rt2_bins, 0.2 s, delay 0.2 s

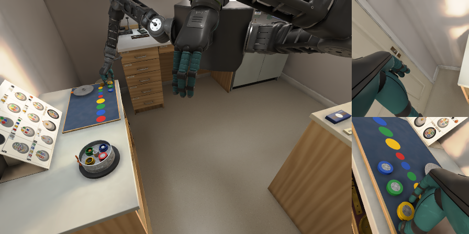R 29 -723 885, -1 -1 -100, 98 -18 -1, 27, tips 15 17 124, 15 75 125, 6 43 74, -10 40 66. L 520 80 1330, 0 0 -100, -100 0 0, 96, tips 15 12 123, 21 -106 124, 4 -106 125, -13 -107 122. Base. Camera 868 211 1537, -67 -32 -67, -40 91 -4

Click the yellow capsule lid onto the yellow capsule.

0 128 128 128 128 126 126 231 128 130 128 128 126 128 128 128 128 128 128 128 128 128 128 128 128 128 0 128 128 128 128 128 128 128 128 128 128 128 128 128 128 128
